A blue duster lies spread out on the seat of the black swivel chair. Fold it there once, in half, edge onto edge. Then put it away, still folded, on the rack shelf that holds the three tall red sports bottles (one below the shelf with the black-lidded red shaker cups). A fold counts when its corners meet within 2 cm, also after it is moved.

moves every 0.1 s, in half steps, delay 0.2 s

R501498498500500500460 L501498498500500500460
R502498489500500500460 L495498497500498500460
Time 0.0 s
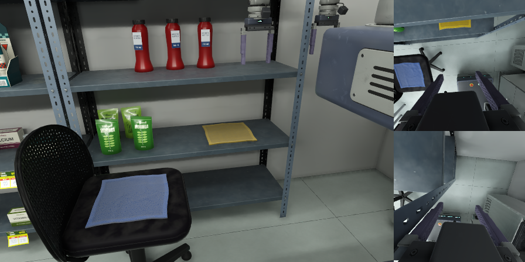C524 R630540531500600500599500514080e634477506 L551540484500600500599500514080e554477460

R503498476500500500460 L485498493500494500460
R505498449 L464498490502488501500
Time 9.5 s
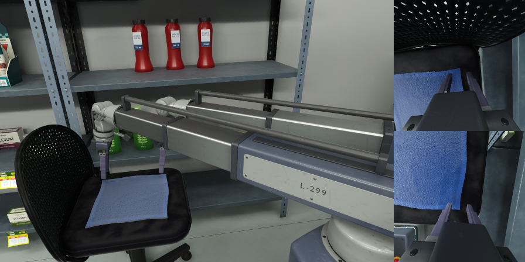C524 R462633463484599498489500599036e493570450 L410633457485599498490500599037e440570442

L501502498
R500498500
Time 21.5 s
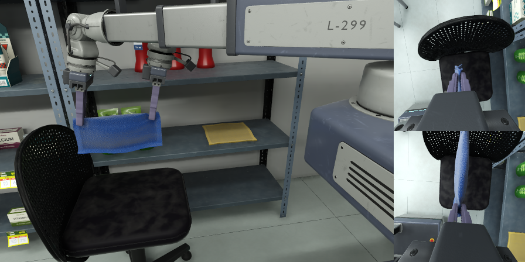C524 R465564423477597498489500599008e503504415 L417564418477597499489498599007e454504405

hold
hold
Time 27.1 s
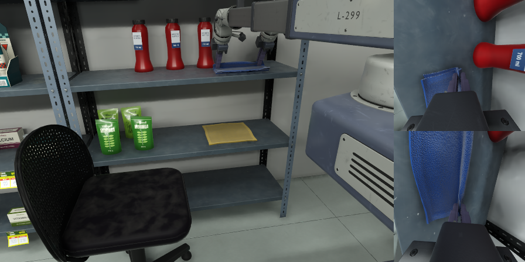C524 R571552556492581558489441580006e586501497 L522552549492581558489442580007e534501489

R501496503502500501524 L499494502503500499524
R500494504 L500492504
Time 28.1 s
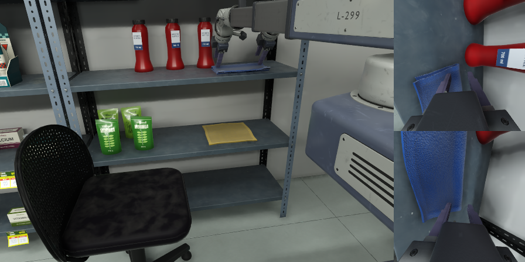C524 R571546556490571570490430570040e587501492 L523546550491571570490430570041e534501484

R515488394506500501500 L513486393506500501500
R517492391 L515492390
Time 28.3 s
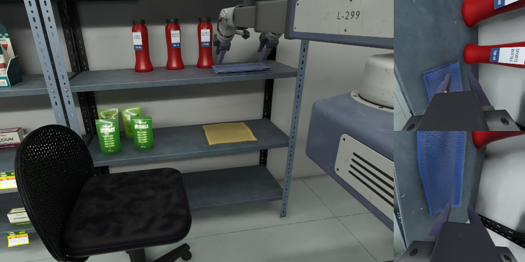C524 R571542549490565575491424565040e589501482 L524542542490566575491425565041e536501474

R515496390 L517496391
R516498393 L516498393
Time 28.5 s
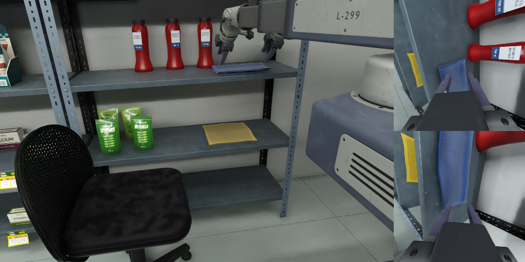C524 R573541540490564576491423564040e591501471 L525541534490564576491423564041e538501462

R515498394 L515498394
R514498403 L514498403
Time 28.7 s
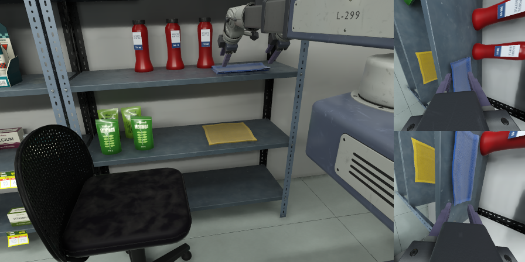C524 R575541526489564576491423563040e593501459 L527541519489564576492423563041e540501450

R511498427 L511498427
R507500453 L506500452
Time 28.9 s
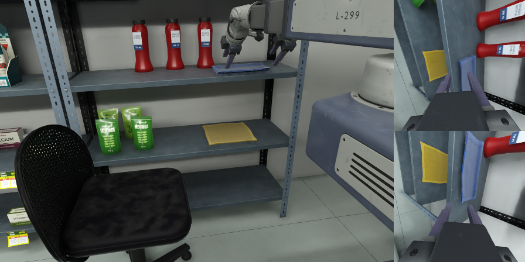C524 R576541515489564576491423563040e595501448 L528541509490564576492423563041e541501439

R504500479 L504500479
hold
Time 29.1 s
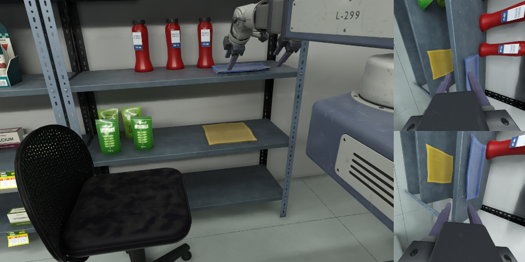C524 R577541508489564576491423563040e597501440 L529541501489564576492423563041e543501431

hold
L500498500
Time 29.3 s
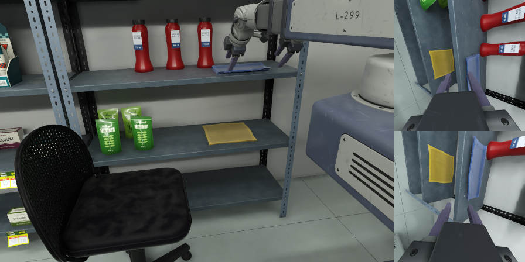C524 R578541506489564576491423563040e598501438 L529541500489564576492423563041e543501428

hold
hold
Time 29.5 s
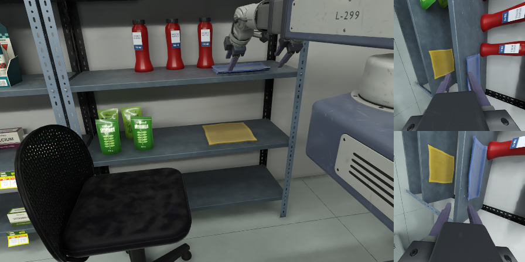C524 R577541507489564576491423563040e598501438 L529541500489564576492423564041e543501428

hold
hold
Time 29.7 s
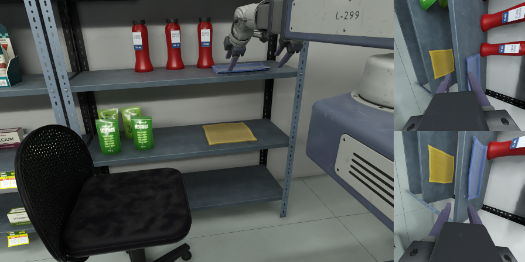C524 R577541507489564576491423563040e598501438 L529541500489564576492423564041e543501428

hold
hold
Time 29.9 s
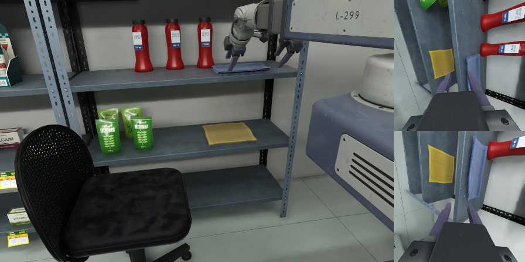C524 R577541507489564576491423563040e598501438 L529541500489564576492423564041e543501428

hold
hold
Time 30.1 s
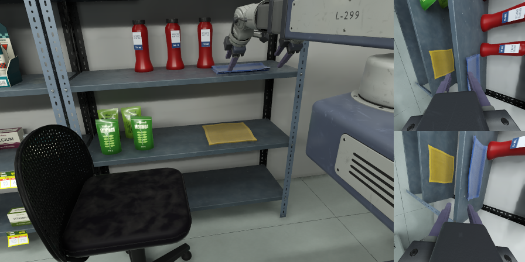C524 R577541507489564576491423563040e598501438 L529541500489564576492423564041e543501428

done
